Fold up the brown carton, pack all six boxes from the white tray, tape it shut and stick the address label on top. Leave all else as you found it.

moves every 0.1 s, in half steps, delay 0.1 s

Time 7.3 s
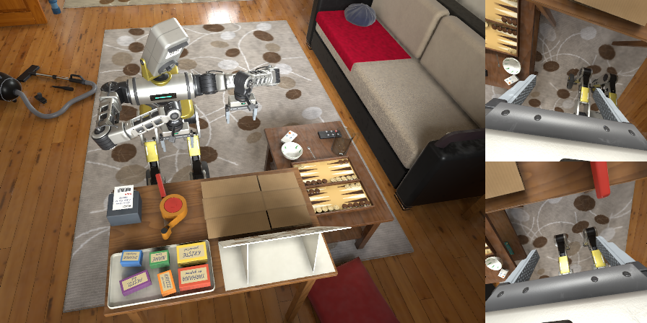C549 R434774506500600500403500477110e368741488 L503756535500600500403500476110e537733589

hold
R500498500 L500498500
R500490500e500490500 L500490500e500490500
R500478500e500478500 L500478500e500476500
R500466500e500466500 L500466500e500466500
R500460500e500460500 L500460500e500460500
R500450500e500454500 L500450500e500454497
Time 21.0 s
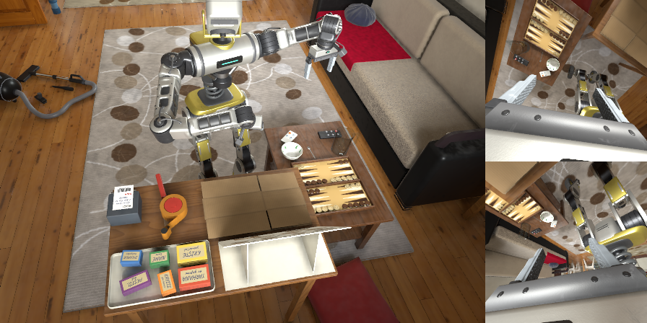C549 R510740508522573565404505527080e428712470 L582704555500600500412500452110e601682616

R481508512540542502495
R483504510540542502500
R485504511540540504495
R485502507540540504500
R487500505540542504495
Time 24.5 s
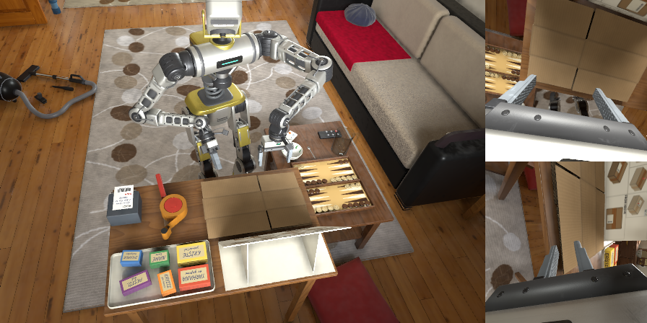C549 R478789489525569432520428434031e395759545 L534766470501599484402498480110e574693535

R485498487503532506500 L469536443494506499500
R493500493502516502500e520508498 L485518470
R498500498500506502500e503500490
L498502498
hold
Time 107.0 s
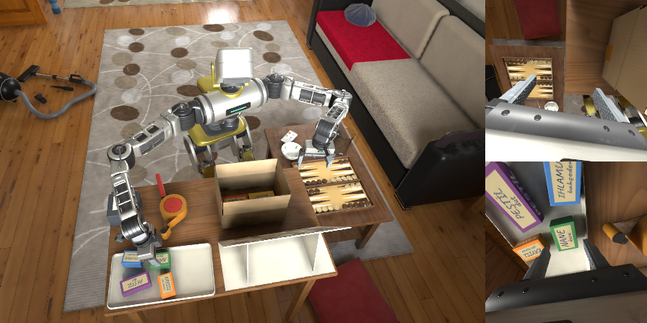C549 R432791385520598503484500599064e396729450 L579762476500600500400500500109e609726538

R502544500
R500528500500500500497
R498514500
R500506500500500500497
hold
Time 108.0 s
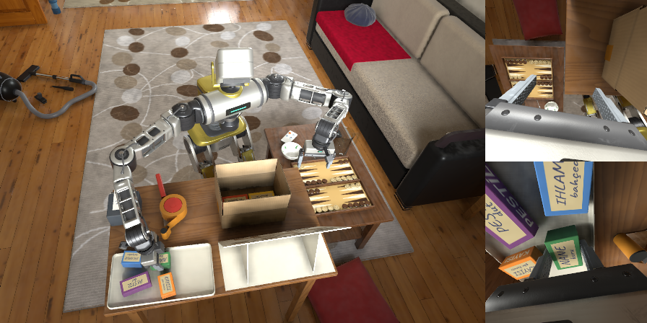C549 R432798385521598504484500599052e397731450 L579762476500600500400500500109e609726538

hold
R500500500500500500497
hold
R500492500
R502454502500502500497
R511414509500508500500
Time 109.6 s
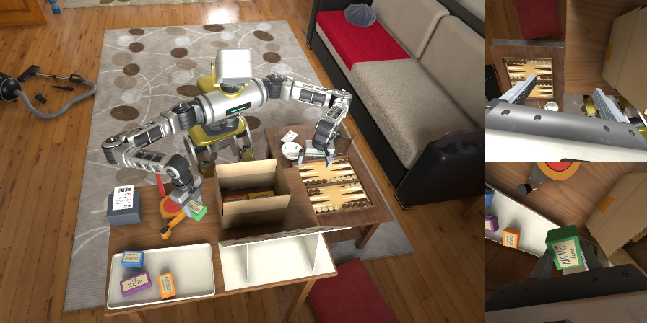C549 R470750421518597487567497575049e394720452 L578762476500600500400500500109e609726538

R591454574504552502500
R593462577502552502500
R597472579500552502500
R597484579500552502500e611440468
R591496574500548502500e614444478
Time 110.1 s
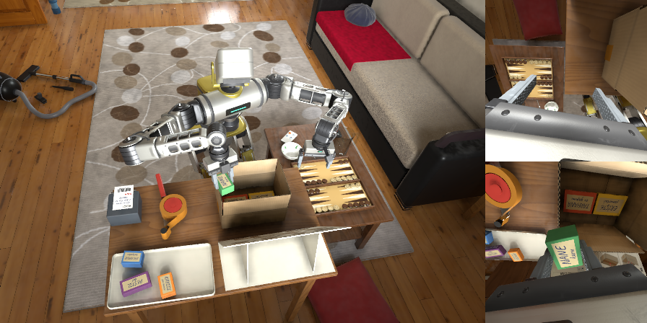C549 R496743442508598481593500536049e419706441 L579762476500600500400500500109e609727538

R580504565500542502500e606454488
R555506543500528500500e573472495
R527504522500514500500
R509502507
R502500502
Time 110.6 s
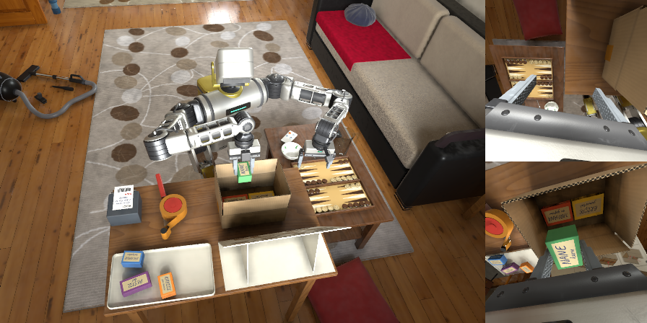C549 R506744450503598479598501518049e436699440 L578762476500600500400500500109e609726538

R500500500500500498500
hold
R500508500
R500548500
R500590500
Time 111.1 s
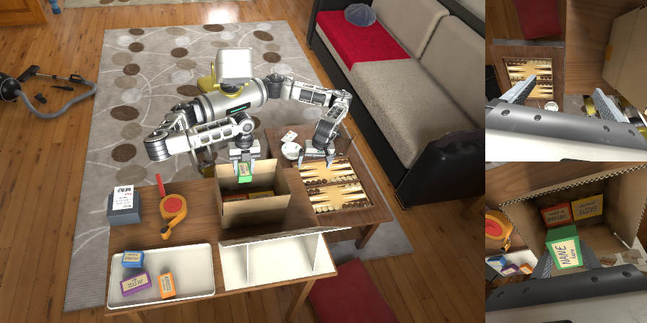C549 R506751450504598479598500518049e435701439 L579762476500600500400500500109e609726539

R500612500
R500614500
R498614500e506550487
R498610500e507548489
R500590500e509542491
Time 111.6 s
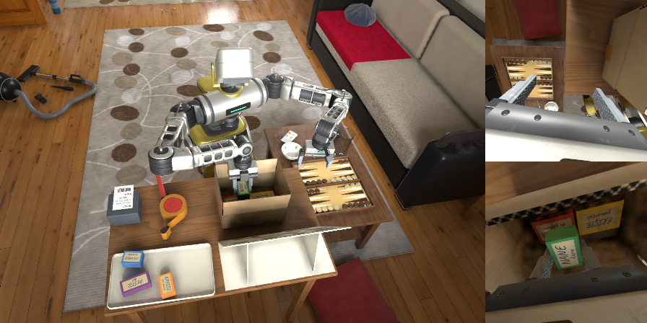C549 R506778450504598479598500518049e437715435 L579762476500600500400500500109e609726539

R500568500e511530495
R500540500e504520497
R500518500e500512498
R500504500e500502500
R500502500
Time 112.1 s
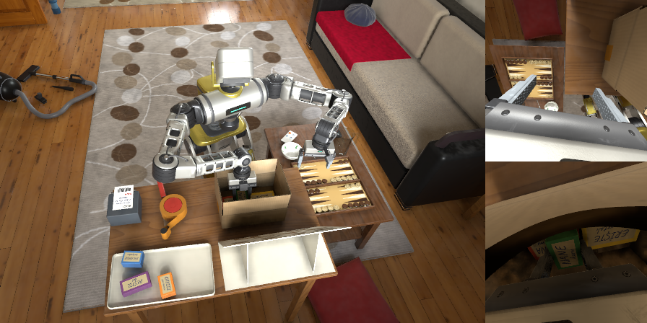C549 R506789450504598479598500518049e439720434 L579762476500600500400500500109e609726539

hold
hold
R500502500500500500510
hold
hold
hold
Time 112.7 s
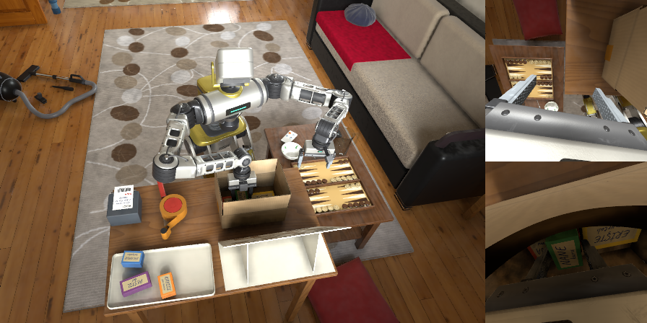C549 R506789450504598479598500518059e439720434 L579762476500600500400500500109e609726539

R500468500
R500414500
R500376500
R500366500
R491374493502504500500e481440520
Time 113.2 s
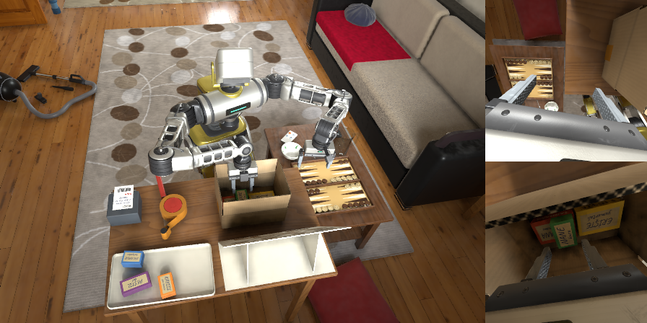C549 R506766450504598479598500518059e436710436 L579762476500600500400500500109e609726538

R476386481502508498500
R453416460503516494500
R426464436505526493500
R408498419505534491503
R402512415505538493500
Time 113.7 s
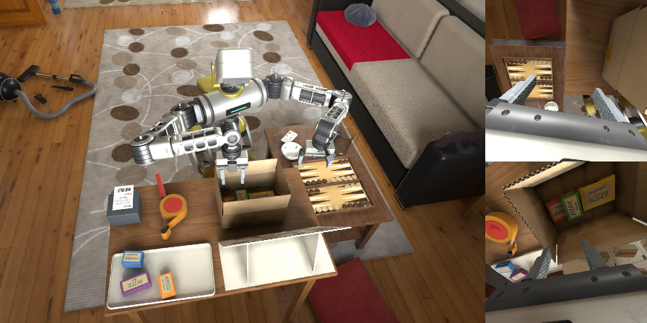C549 R491749437506598482600493500062e417708442 L578762476500600500400500500109e609727538

R404518415507538495500
R406524415508538499500e434532530
R408528414506538501500e448524528
R411532412506538501500
R411536412506538503500
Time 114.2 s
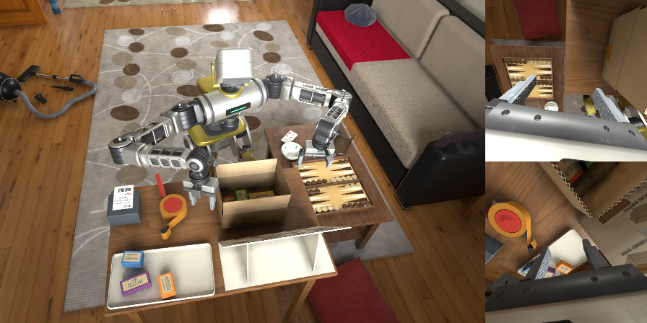C549 R465755414503599487593492464062e399717449 L579762476500600500400500500109e609726539

R413538412505540505500
R413540412503540506503
R413542412503540508500
R414544414501538510500
R414544414499538510500
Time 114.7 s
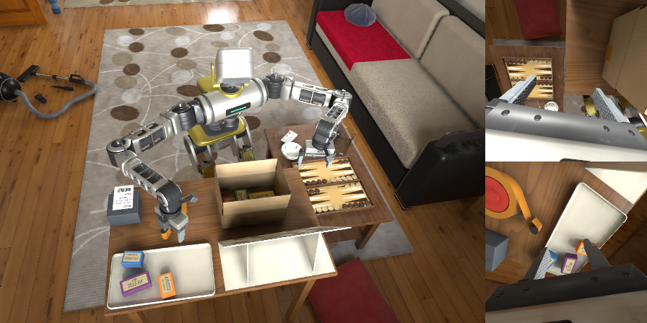C549 R441766390494599492574500433065e398721449 L578762476500600500400500500109e609726539

R412546414497538510500e527502479
R413546412497538510500e540502473
R416542417493536509500e547504468
R421542423491532509500
R439532440489524507500
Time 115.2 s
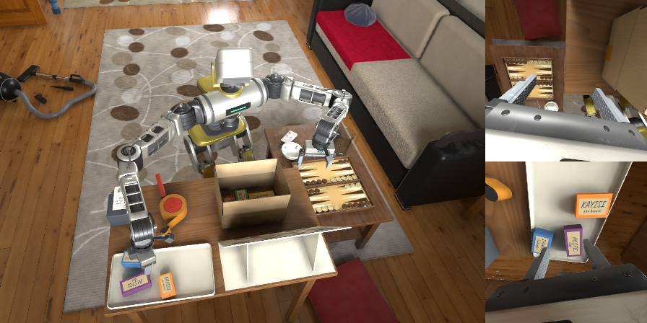C549 R418778369484598493547502412065e409723442 L579762476500600500400500500109e609726539

R466518463493514505500
R488506482496506503500
hold
R501500496
hold
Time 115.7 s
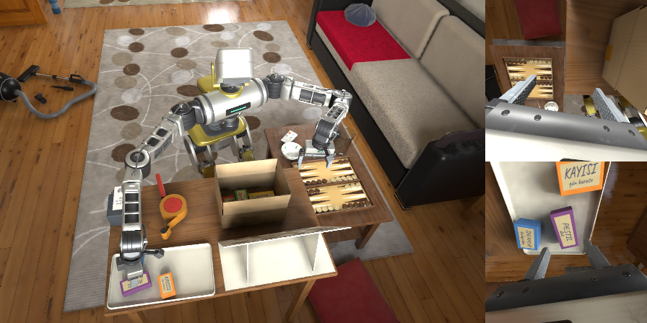C549 R413781364481598491541500409065e413724440 L579762476500600500400500500109e609726539

hold
R505532495
R505562493
R505572495
R502564498
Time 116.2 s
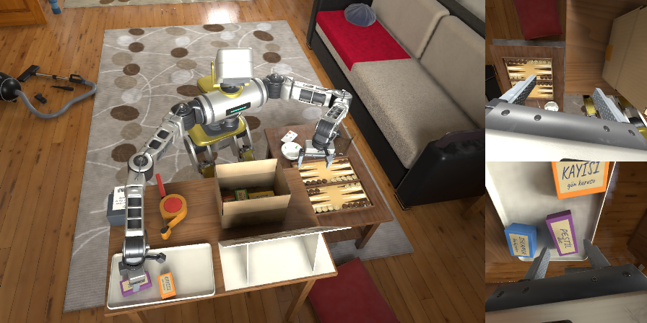C549 R413791363481598492541500409065e416729439 L579762476500600500400500500109e609726538

R500546498
R500526498500500500495
R500512500
R500506500500500500495
hold
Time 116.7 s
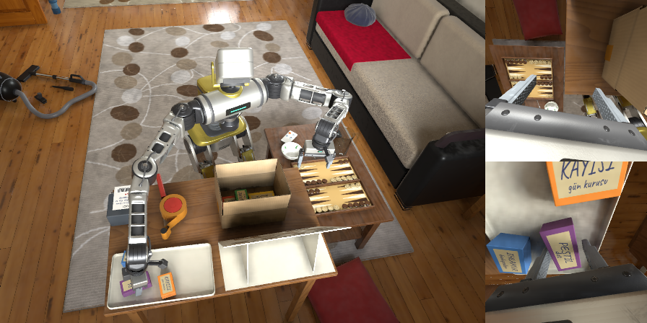C549 R413798362481598491541500409055e418733438 L579762476500600500400500500109e609726539

R500500500500500500495
hold
R500500500500500500495
hold
R502492500
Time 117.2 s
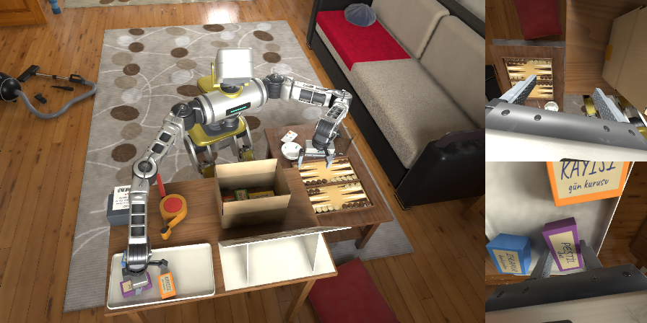C549 R413799362481598492541500409050e418733438 L579762476500600500400500500109e609726539

R504454502500498498500
R511416509500496498500
R537410529504486499500
R566426551508474497500
R581436563508468497500
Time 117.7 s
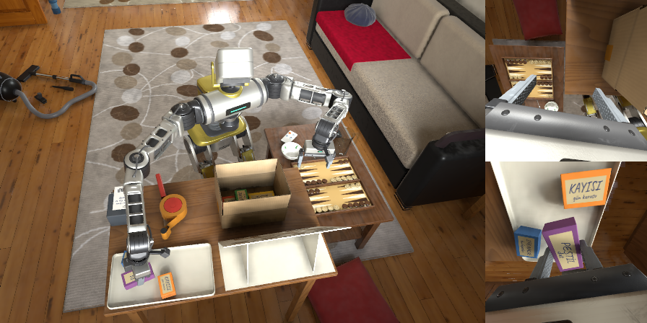C549 R423780370483598492553502415050e410724442 L579762476500600500400500500109e609726539

R586438570506466497500
R588438572502464496500
R588440572502464496500
R586440572500464498500e493478507
R588442572498464498500e499476504
